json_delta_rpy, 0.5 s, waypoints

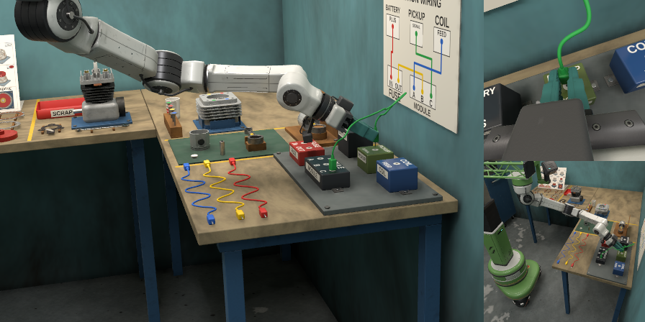R 1066 -74 105, 80 -27 -53, -32 -95 0, 14. Base. Camera 144 -1731 631, 31 90 -30, 94 -34 -5

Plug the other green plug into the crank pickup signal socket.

{"arm": {"position": {"x": -0.9, "y": 0.0, "z": -18.1}, "rotation": {"roll": 0.4, "pitch": 0.6, "yaw": 0.0}, "grip": 0.00}, "base": {"forward": 0.1, "left": 0.0, "turn_left": 0.0}}
